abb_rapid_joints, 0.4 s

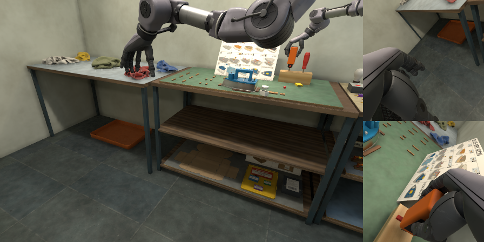R joints 0 59 72 85 -52 -45, 432 -626 969, 0 0 -100, 95 33 0, 35, tips 15 24 124, 23 74 125, 5 74 125, -13 72 122, -33 71 109. L joints 21 21 80 23 -65 -4, 592 425 985, 0 0 -100, -100 0 0, 96, tips 15 12 123, 26 -105 124, 5 -106 125, -16 -106 122, -40 -102 103. Torso joints 611. Base. Camera -43 846 1141, 65 -63 -43, -70 -72 1
T_ROB_R: MoveAbsJ [0.1,58.6,72.3,85.5,-51.8,-45.0], vmax, fine, tool0;
T_ROB_R: g_MoveTo 35.3;
T_ROB_R: Set_thumb [15.2,23.7,123.9];
T_ROB_R: Set_index [22.9,73.7,125.3];
T_ROB_R: Set_middle [5.0,74.2,125.0];
T_ROB_R: Set_ring [-13.1,72.5,121.6];
T_ROB_R: Set_little [-33.1,71.1,108.9];
T_ROB_L: MoveAbsJ [21.3,21.2,80.3,22.5,-65.2,-3.8], vmax, fine, tool0;
T_ROB_L: g_MoveTo 96.0;
T_ROB_L: Set_thumb [15.0,12.0,123.1];
T_ROB_L: Set_index [25.9,-105.4,124.4];
T_ROB_L: Set_middle [5.0,-106.2,125.3];
T_ROB_L: Set_ring [-16.1,-106.3,121.7];
T_ROB_L: Set_little [-39.7,-102.0,103.2];
Set_torso [610.7];
Set_base [0.0,0.0,0.0];

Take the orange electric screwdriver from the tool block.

T_ROB_R: MoveAbsJ [-4.5,65.7,78.7,89.9,-49.8,-39.5], vmax, fine, tool0;
T_ROB_R: g_MoveTo 20.3;
T_ROB_R: Set_thumb [20.1,67.1,103.2];
T_ROB_R: Set_index [20.8,45.1,116.3];
T_ROB_R: Set_middle [5.0,56.7,120.0];
T_ROB_R: Set_ring [-13.0,64.6,119.7];
T_ROB_R: Set_little [-32.2,67.3,108.9];
T_ROB_L: MoveAbsJ [21.3,21.1,80.2,22.5,-65.2,-3.8], vmax, fine, tool0;
Set_base [0.1,0.0,0.0];
